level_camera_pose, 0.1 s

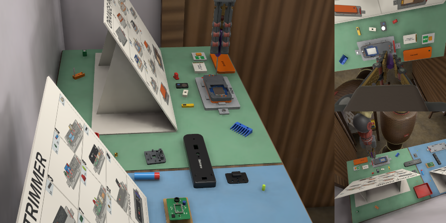R 143 503 1123, 0 100 -1, 1 1 100, 14. Base. Camera 1418, 1 53 85, 100 -2 0
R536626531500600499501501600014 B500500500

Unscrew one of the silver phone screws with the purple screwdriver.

R536626531501600499459501591005
